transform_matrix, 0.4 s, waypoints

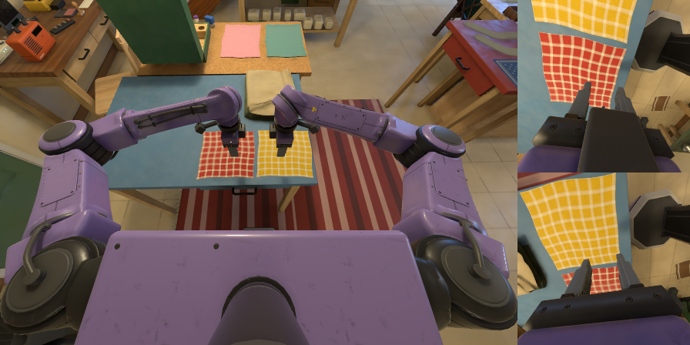R 452 -81 940, 0 -1 -100, -100 -1 0, 46. L 452 88 940, -1 0 -100, -100 0 1, 46. Base. Head 0 66. Camera 110 0 1485, 41 0 -91, 0 -100 0
right matrix: 0.009 -1.000 0.005 0.452 -1.000 -0.009 -0.005 -0.081 0.005 -0.005 -1.000 0.940; gripper: 0.046
left matrix: 0.003 -1.000 -0.005 0.452 -1.000 -0.003 0.000 0.088 0.000 0.005 -1.000 0.940; gripper: 0.046
base: 0.000 0.000 0.000
head: -0.001 1.153

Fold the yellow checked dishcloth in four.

right matrix: -0.005 -1.000 0.004 0.503 -1.000 0.005 -0.005 -0.171 0.005 -0.004 -1.000 0.865; gripper: 0.049
left matrix: -0.005 -1.000 -0.007 0.505 -1.000 0.005 0.000 0.001 0.000 0.007 -1.000 0.865; gripper: 0.049
